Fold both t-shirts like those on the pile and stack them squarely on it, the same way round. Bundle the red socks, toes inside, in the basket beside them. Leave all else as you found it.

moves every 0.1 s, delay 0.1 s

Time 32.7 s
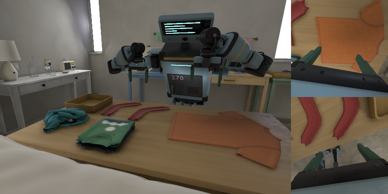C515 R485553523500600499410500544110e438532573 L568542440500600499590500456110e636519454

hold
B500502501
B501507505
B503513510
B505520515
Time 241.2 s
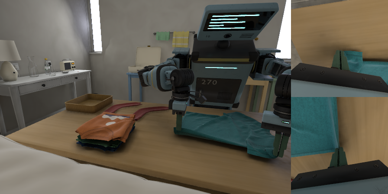C515 R530583407499600500468500405002e501536477 L602582359498600495422502562002e658529416

R497505499 L502505497
R497505499 L502505498
R497504499 L502505498
R497505499 L503504497
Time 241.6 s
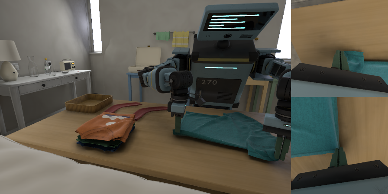C515 R529585407499600500468500405002e501537477 L603584359498600495422502562002e657530416

R497505499 L503504497
R498504499 L502503498
R498503499 L501502499
L501501499
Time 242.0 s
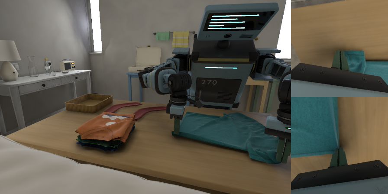C515 R528587406499600500468500405002e501538477 L604586358498600495422502562002e657531416

R500500501500499499500
hold
R500500500500500500500 L500500500
hold
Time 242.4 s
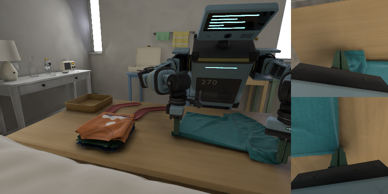C515 R528587407500600500469500405002e501538477 L604586357498600495422502562002e657531416

L498500500500499500500
L494500500501498500500
L492499500501497500500
L492499500500497500500
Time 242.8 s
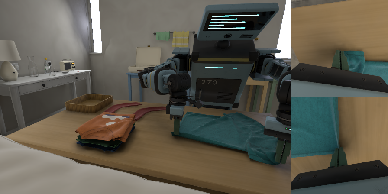C515 R528587406500600500469500405002e501538477 L602586357498600496420501561002e655531417

L495499499
hold
hold
L500500500500499500510
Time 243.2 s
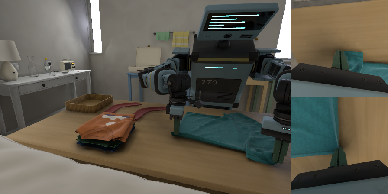C515 R528587406500600500469500405002e501538477 L601585357498600495419501559002e652530418

L500500500500498500518
L499499500
L499498500500499500511
L500498500500499500500
